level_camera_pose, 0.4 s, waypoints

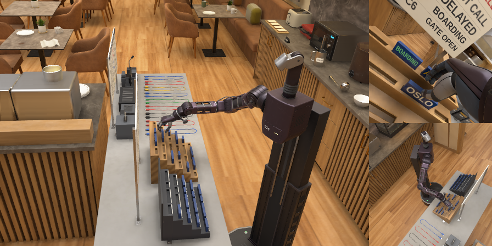R -82 1146 1690, -27 96 -4, -96 -27 -11, 20, tips 12 23 105, 20 56 105, 5 56 105, -8 34 55, -18 33 50. Base. Camera 1379, 2 54 84, 100 -4 0
R479787672473596496404473489020t500500500i500500500m500500500r500500500l500500500 B500500500

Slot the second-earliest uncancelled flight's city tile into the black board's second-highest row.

R479795675473596497404473490020t500499500i500501500m500501500
